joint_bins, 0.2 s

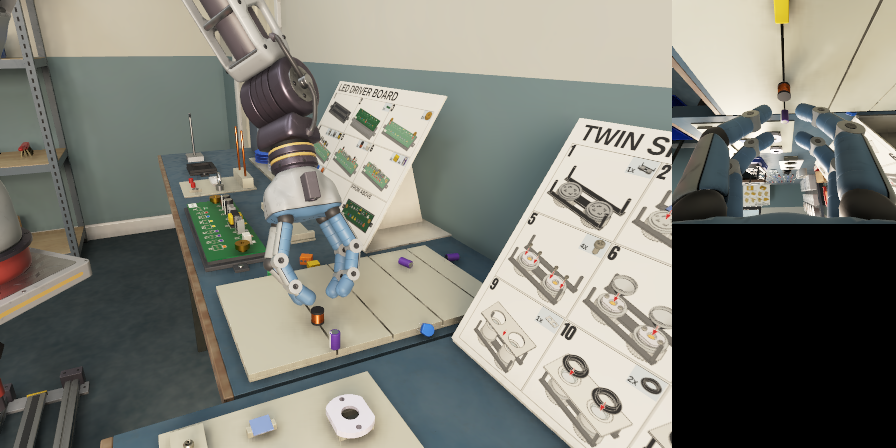R joints 67 29 122 -61 32 33, 390 -512 66, -36 -35 -86, 69 -72 1, 26, tips 18 -21 146, 18 21 147, -18 21 146, -18 -21 147. Torso joints 361. Base. Camera -45 -692 339, 87 32 -37, 35 -94 0

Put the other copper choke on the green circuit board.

128 132 129 121 126 136 53 128 128 128 128 128 128 128 128 128 128 128 128 128 128 128 128
